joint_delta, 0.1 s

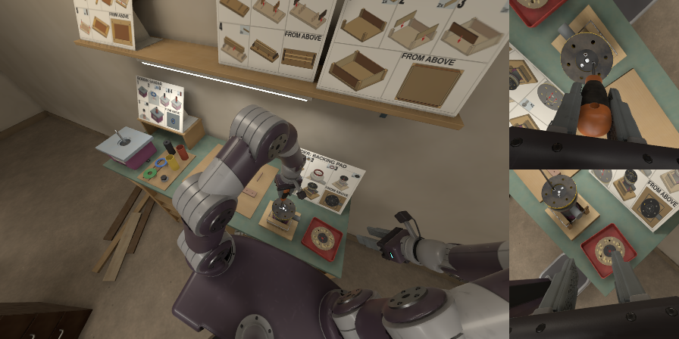R joints 40 2 31 127 59 42 33, 324 -245 380, 33 47 -82, 82 -58 -1, 44. L joints -20 16 33 100 0 31 56, 397 64 325, 1 0 -100, -59 81 -1, 33. Torso joints 967. Base. Camera 9 29 975, 55 25 -80, 42 -91 0

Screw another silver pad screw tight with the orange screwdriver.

R500500500499500500501500 L499505498495496506225468 B500500500
